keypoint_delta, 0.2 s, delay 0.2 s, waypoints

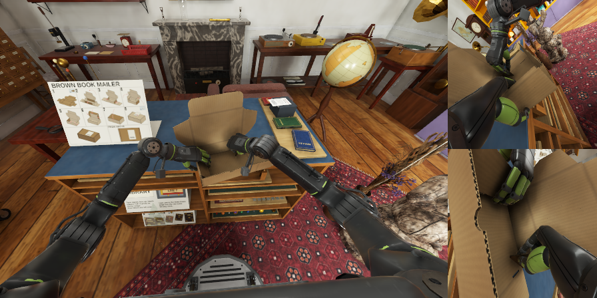R 55 515 465, 8 89 44, -85 -17 50, 0, tips 9 38 122, 17 48 124, 6 45 62, -10 43 56, -22 42 51. L -109 532 383, 18 98 13, -94 20 -26, 40, tips 16 -34 123, 21 -90 126, 4 -88 125, -12 -88 122, -28 -90 109. Base. Head -4 47. Camera 1392, 0 73 68, 100 0 0

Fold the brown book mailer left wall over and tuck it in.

R498502500500500499500500499t515538478i508466476m500500500r500500500l501499501 L508496504515496502478506491t501488496i500505501m500504500r500501500l500501500 B500500501 E503499
